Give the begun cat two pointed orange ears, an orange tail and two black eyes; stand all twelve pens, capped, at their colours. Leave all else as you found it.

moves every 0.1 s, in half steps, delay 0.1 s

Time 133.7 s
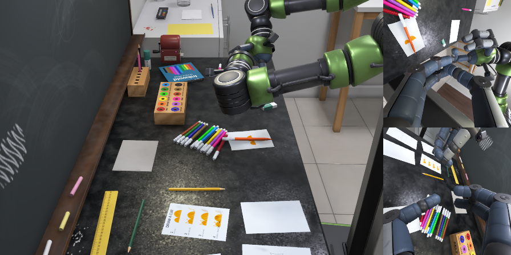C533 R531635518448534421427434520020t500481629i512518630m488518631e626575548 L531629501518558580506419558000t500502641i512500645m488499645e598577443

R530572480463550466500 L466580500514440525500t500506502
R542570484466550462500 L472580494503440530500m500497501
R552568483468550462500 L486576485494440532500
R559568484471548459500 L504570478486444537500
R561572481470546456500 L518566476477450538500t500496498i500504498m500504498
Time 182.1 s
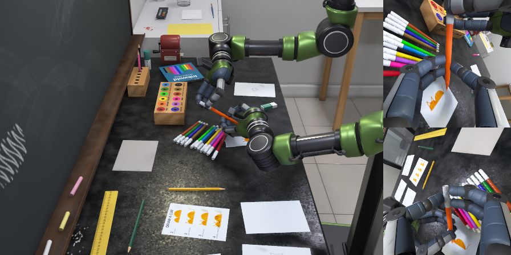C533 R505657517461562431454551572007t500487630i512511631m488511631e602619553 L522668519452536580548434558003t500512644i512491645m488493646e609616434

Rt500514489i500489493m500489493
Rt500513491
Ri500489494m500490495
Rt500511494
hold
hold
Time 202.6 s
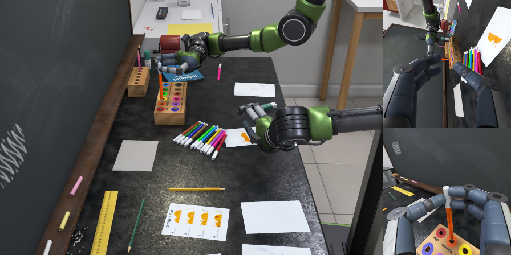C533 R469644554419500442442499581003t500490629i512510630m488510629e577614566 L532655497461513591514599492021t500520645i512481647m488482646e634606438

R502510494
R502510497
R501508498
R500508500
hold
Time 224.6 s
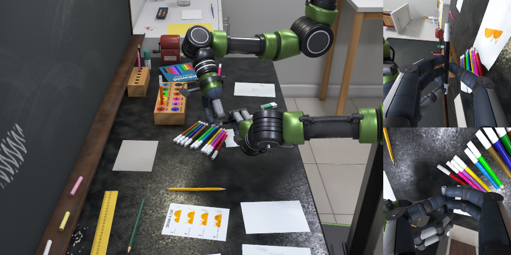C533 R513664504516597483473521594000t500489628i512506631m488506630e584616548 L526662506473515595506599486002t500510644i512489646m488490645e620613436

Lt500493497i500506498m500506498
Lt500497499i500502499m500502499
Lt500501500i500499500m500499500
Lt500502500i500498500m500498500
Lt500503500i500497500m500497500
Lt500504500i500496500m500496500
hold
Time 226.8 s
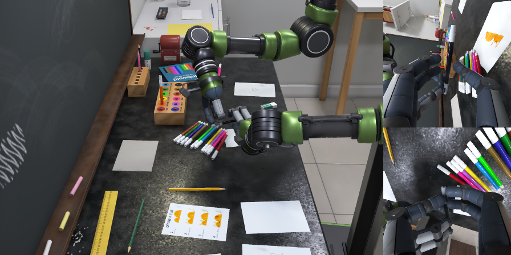C533 R513664504516597483473521594000t500489628i512506631m488506630e583616548 L526662505474515595514598488019t500519646i512482646m488483647e620613436

hold
L501498498501500498500
hold
hold
hold
L502500501t500496500i500503500m500504500
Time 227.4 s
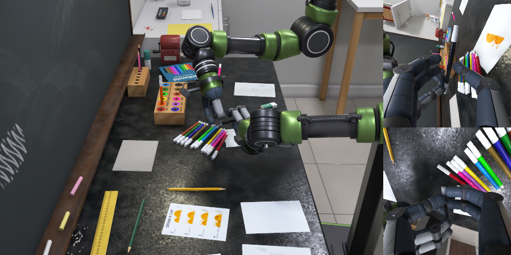C533 R513664504516597483473521594000t500489628i512506631m488506630e584616548 L526661505474515595516598489019t500519646i512482646m488483647e620613437

Lt500495500i500504500m500505500
Lt500495500m500505500
Lt500496500i500504501m500504500
Lt500497500i500504501
Rt500502500 Lt500497499i500502500m500503499
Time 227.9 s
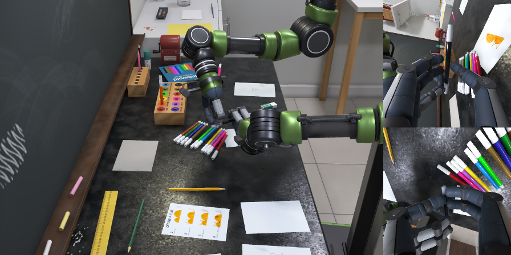C533 R513664504516597483473521594000t500490628i512505630m488506630e584616548 L526661505474515595516598489009t500513646i512486647m488488647e619613437

Ri500499499 Lt500492497i500506498m500507498
Lt500499500i500502500m500501500
Rt500502499i500498499 Li500501500
Rt500502499 Lt500501501i500501500m500499500
hold
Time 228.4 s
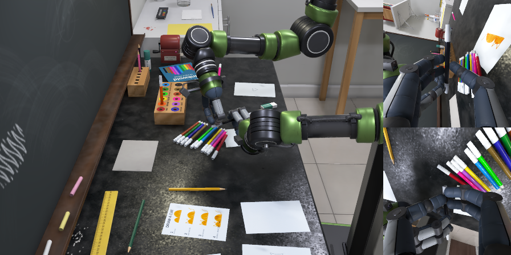C533 R513664504516597483473521594000t500490628i512504629m488506630e584616548 L526661505474515595516598489006t500512646i512488647m488489647e619613437

Rm500498499 Li500502499
Lt500503499i500498499m500496500
Lt500508499i500493499m500493500
Rt500502499 Lt500509499i500492500
Rt500501500m500498499 Lt500505500i500495500
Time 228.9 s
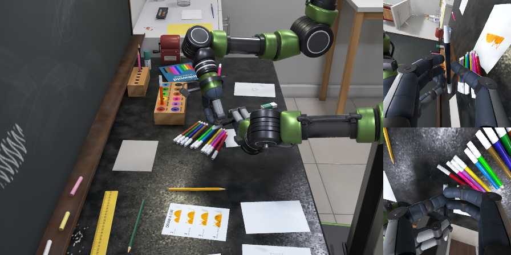C533 R513664504516597483473521594000t500492627i512503629m488505630e583616548 L526661505474515595516598489014t500517645i512485646m488485646e619613437

Lt500501500
Ri500499500
Rm500499500 Lt500499500
Rt500501500
Rm500499500
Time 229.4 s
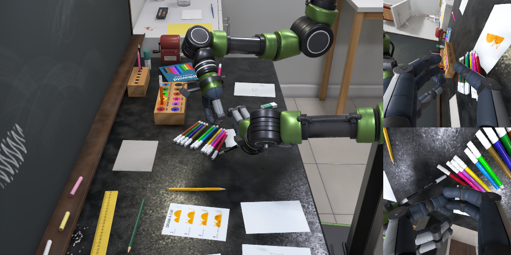C533 R513664504516597483473521594000t500492628i512503629m488504629e584616548 L526661505474515595516598489020t500520645i512482646m488482647e619613437

Ri500499500
Rm500499500
hold
Lt500501500i500499500m500499500
R500482500500500503500t500499500i500502500m500502500
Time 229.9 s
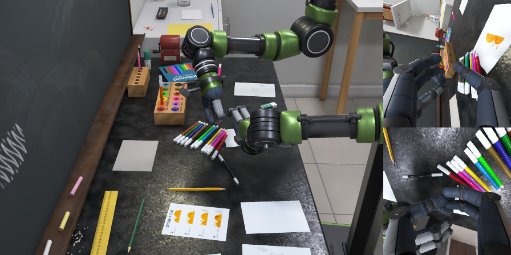C533 R513664504516597483473521594000t500492628i512503629m488503630e584616548 L526661505474515595516598489020t500520645i512482646m488482647e619613437

R498464503500498507500t500494501i500509501m500508501
R488458509500492520500t500490501i500514501m500514501
R479468515500486534500t500490501i500513501m500513501
R470476520501478550500
R465478524502474558500
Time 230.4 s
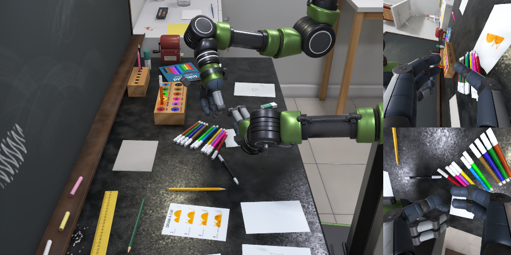C533 R510658505503599484465516592015t500483629i512515630m488515631e585617549 L526661505474515595516598489022t500520645i512481646m488481647e619613437

R461478526503472564500i500502500
R460480528504470565500
R461482526506468566500
R462484524507468565500
R463484523511466563500
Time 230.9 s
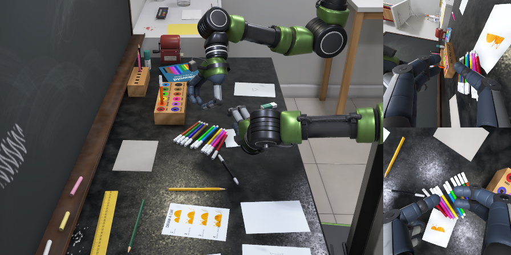C533 R500653511460590482443491582020t500481629i512518631m488518631e594618551 L526661505474515595516598489022t500520645i512481646m488481647e619613437

R465486521515462561500
R469488519519460559500
R470490518520458557500
R474494515523456554500 L505496484
R478496513527456552500 L508492466
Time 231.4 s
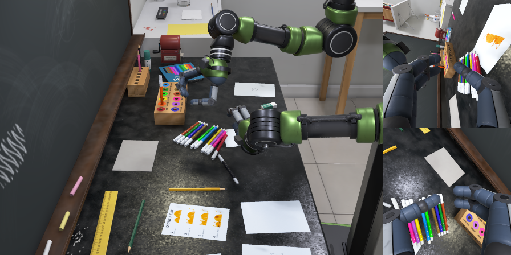C533 R491650516430567474434454559020t500481629i512518631m488518631e602619553 L526661505474515595516598489022t500520645i512481646m488481647e619613437

R483498510529454548500 L482482460500504500500
R484498508531454545500 L448472469500510503500
R485500507532452544500 L415450480500520503500
R488504503534452542500 L402430485499526502500
R492506501535450540500 L412422458497516500500
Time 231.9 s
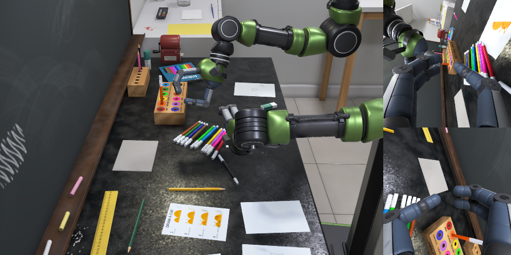C533 R487650517421547460442422522020t500481629i512518631m488518631e605619553 L517655499481514597514598488022t500520645i512481646m488481647e613615442

R496506499536450539500 L435428423497502498500
R501506498537450537500 L459446403498490496500
R505506496538448536500 L471460407498488496500
R506508495538448533500 L478474429498488499500
R506510492539448531500 L482484450498490499500
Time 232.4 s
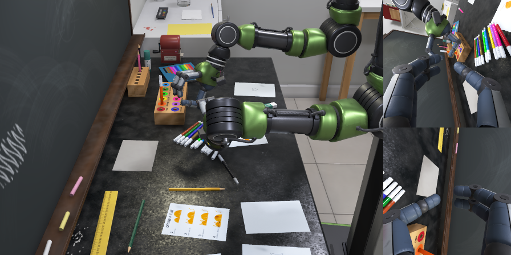C533 R486651517429539442467408479020t500481629i512518631m488518631e606619553 L504642482481517597516598486022t500520645i512481646m488481647e598618445

R507512490540448530500 L489492472
R510512490541448528500
R514512488541446528500
R517514487541446525500
R519514484541446525500
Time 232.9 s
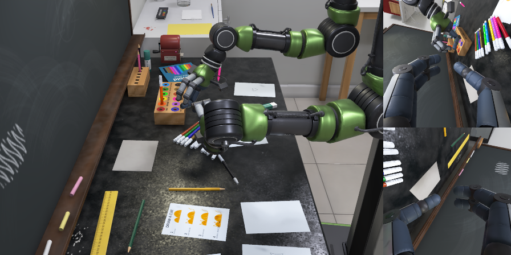C533 R488654514447545429503417445020t500481629i512518631m488518631e605619553 L502641477478517596517598486022t500520645i512481646m488481647e595618445

R519516481541446522500
R521516481541444522500
R521516481541444522500
R524518481541444522500
R525518479542444521500
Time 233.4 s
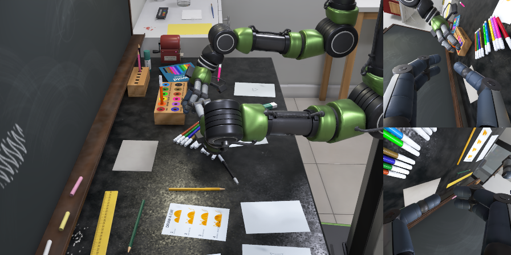C533 R493658510469561427543441432020t500481629i512518631m488518631e603619553 L502641477478517596517598486022t500520645i512481646m488481647e595618445

R528520476540444520500
R529520474540444520500
R529520474540444520500
R532520474540444520500
R533520472541444518500
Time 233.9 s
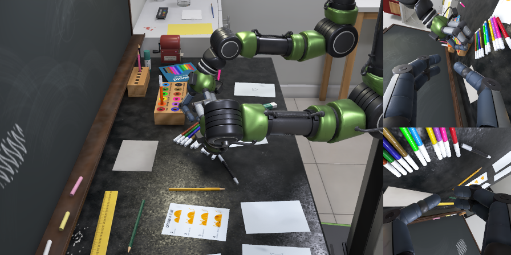C533 R499663505487579440578470445020t500481629i512518631m488518631e603619553 L502641477478517596517598486022t500520645i512481646m488481647e596618445

R536522472540442517500
R534522470540442517500
R536524472540442517500
R537524470539442518500
R540526470538442516500
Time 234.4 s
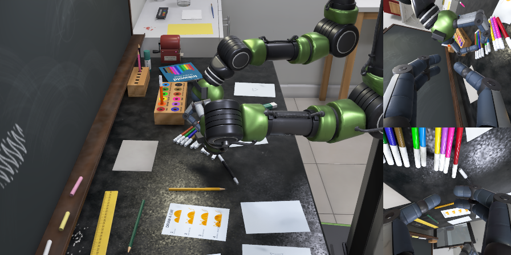C533 R507669499498593464598495479020t500481629i512518631m488518631e603619553 L502641477478517596517598486022t500520645i512481646m488481647e596618445

R540526470538442516500
R540526470538442516500
R536526472534448515500
R531526475529454511500
R522532484518470509500
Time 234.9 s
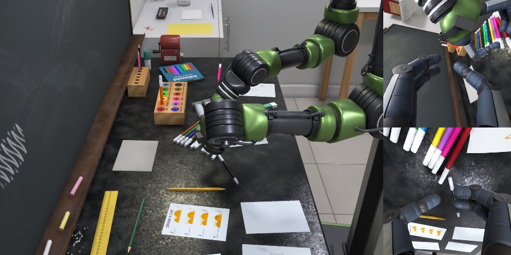C533 R515675493496600492597506523020t500481629i512518631m488518631e604619553 L502641477478517596517598486022t500520645i512481646m488481647e595618445

R513536492511482505500
R507530498
R503516500
hold
hold
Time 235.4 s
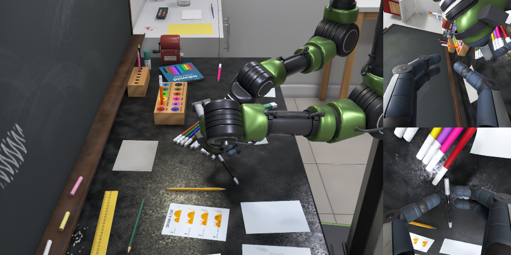C533 R517681491493600498594507534020t500481629i512518631m488518631e604619553 L502641477478517596517598486022t500520645i512481646m488481647e595618445

hold
R502504501501502496500
R502510501503502490500
R500514500504502488500
R498516499504502488500
R500520500503502490500
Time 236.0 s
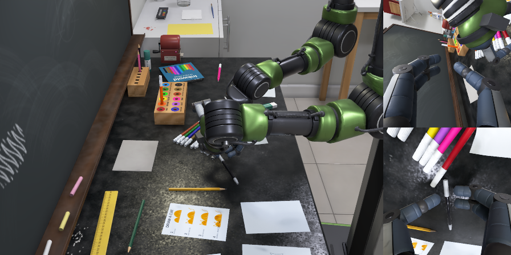C533 R517683491498600500594502533020t500481629i512518631m488518631e602619551 L502641477478517596517598486022t500520645i512481646m488481647e595618445

R500526500503502492500
R502522501
R502514501
hold
Rt500499502
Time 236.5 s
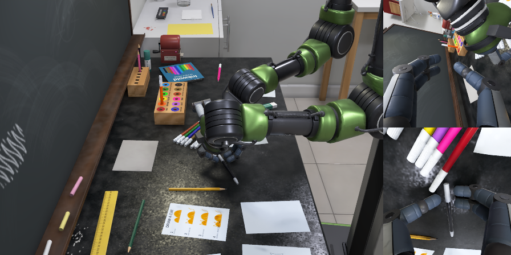C533 R516687491503600501595497532019t500482628i512518631m488518631e599618549 L502641477478517596517598486022t500520645i512481646m488481647e595618445

R504506501
Rt500498502
Rt500498503
Rt500502502i500496500m500496500
Rt500503502i500495500m500495500
Rt500504501i500495500m500495500
Rt500504501i500495500m500495500
Rt500504501i500495500m500495500
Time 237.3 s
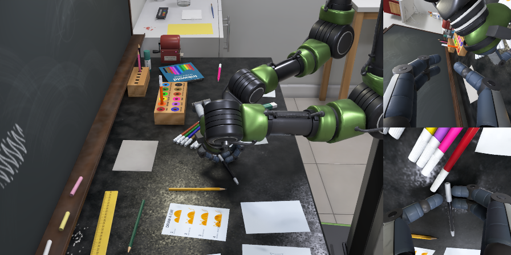C533 R516687491502600501595498532012t500485629i512514631m488514631e599618549 L502641477478517596517598486022t500520645i512481646m488481647e595618445

Rt500504501i500495500m500495500
Rt500504501i500495500m500495500
Rt500499501i500499500m500499500
Rt500501499i500499498m500498498
Ri500498498
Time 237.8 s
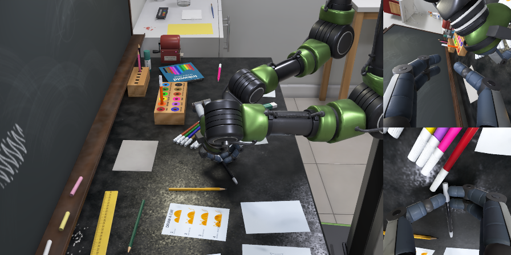C533 R516687491502600501595497532003t500489629i512509631m488510632e599618549 L502641477478517596517598486022t500520645i512481646m488481647e595618445

Rt500503499m500497498
hold
Rt500502500
hold
hold
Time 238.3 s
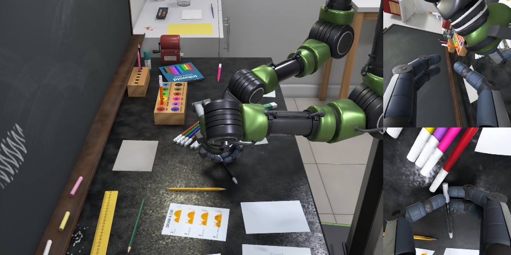C533 R516687491503600501595497532003t500490628i512509630m488509630e599618549 L502641477478517596517598486022t500520645i512481646m488481647e595618445

R505494504
R505480504
R501454506498502499500
R495434506494510498500
R485434514485526494500
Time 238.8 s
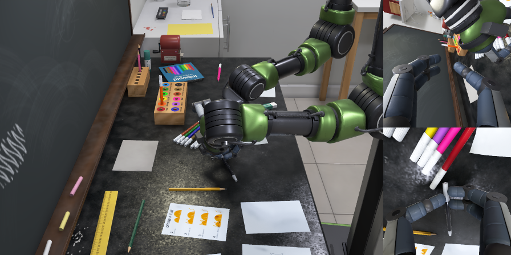C533 R516683492503600501595497531002t500489628i512509630m488509630e599619549 L502641477478517596517598486022t500520645i512481646m488481647e595618445

R476448522475542489500
R468462531468554486500
R464468533463560486500
R462472534463562486500
R464474533463562486500
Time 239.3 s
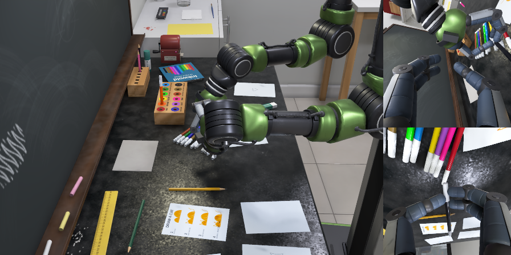C533 R510672496508597477600491497002t500489628i512509630m488509630e599618550 L502641477478517596517598486022t500520645i512481646m488481647e595618445

R466476532465562484500
R466476532465562484500
R468476531465562484500
R468476531465560484500 L503500502
R469476529465560484500 L510504517500502500500
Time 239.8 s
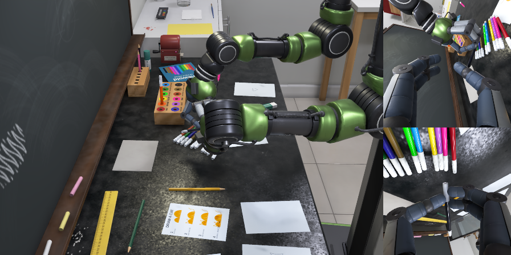C533 R502667503501586448586473457002t500489628i512509630m488509630e598618551 L502641477478517596517598486022t500520645i512481646m488481647e596618445

R472478529463560483500 L517510535502506501500
R473478527463562483500 L527518557502510504500
R474480528461562482500 L534526575502512504500
R475480527461560482500t500503499m500499500 L542542588501510506500
R478480526463560480500 L552558588501506506500
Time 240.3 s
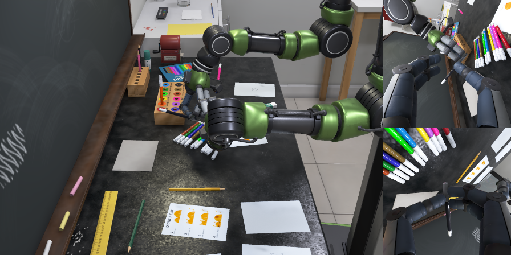C533 R495662508483569429554447435002t500489628i512509630m488509630e599619552 L506644488483516597514598486022t500520645i512481646m488481647e599618445

R479482522463560480500 L573566559502494504500
R480482520462558477500 L591566525502482501500
R484484518462558477500 L594552504500478500500
R487484518461558476500 L580534502498482499500
R488486516462558474500 L548518513500490500500
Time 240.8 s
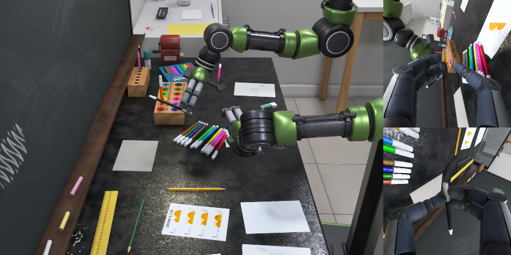C533 R490657513459552425513422439002t500490628i512509630m488509631e600619552 L523658497475515596514598488022t500520645i512481646m488481647e617614442

R487486515463558473500 L519512521
R488486513463558473500 L501506518500498500500
R490488510464556471500
R496490509462556470500
R500490507464556468500 L502498501
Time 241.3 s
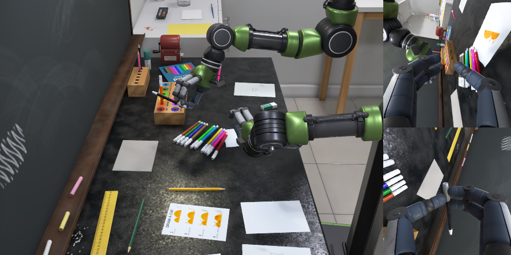C533 R486654516437543435473410467002t500490628i512509630m488509631e603619553 L527660500472516595514598488022t500520645i512481646m488481647e623612439

R504492505463554466500t500503498i500498500m500497499
R503492502464554464500
R506494499466554462500
R508496499467552461500
R512498497468552459500
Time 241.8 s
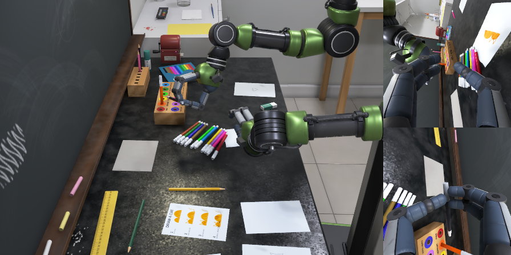C533 R486653517425546453444418510001t500491628i512509631m488509631e604619553 L527660500472516595514598488022t500520645i512481646m488481647e623612439

R516498495470550456500
R520500493472550454500
R523502489473548453500
R527506487475548449500
R528508486477546446500
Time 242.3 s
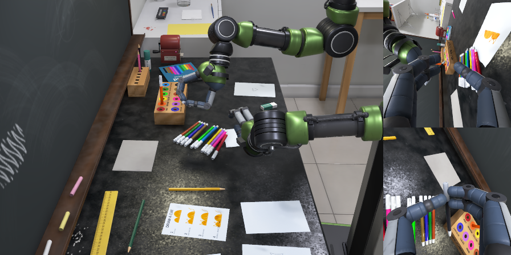C533 R490654516429563470432447550001t500491628i512509631m488509631e603619553 L527660500472516595514598488022t500520645i512481646m488481647e623612439

R533510482479544445500
R534510480483542443500t500502499i500497498
R538514478485540439500
R541516478489540437500
R543518475493538435500
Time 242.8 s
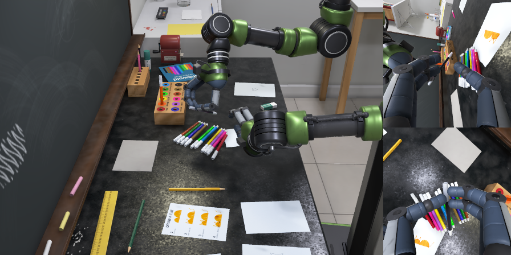C533 R498657512454586480438485577001t500491628i512509631m488509631e598618552 L527660500472516595514598488022t500520645i512481646m488481647e623612439

R545518473496534435500
R545520473496532435500
R543520475497530436500
R541518478500524443500
R533514482500520453500
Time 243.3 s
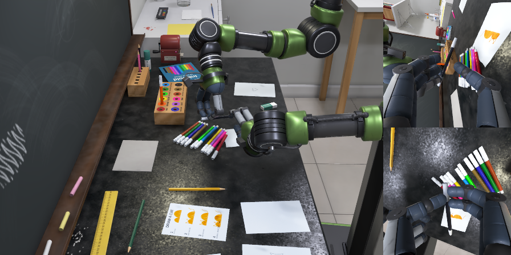C533 R508662506496599484461513591001t500491628i512509630m488509631e589617550 L527660500472516595514598488022t500520645i512481646m488481647e623612439

R525510486500514466500
R519508491501510476500
R511504495499506487500
hold
hold
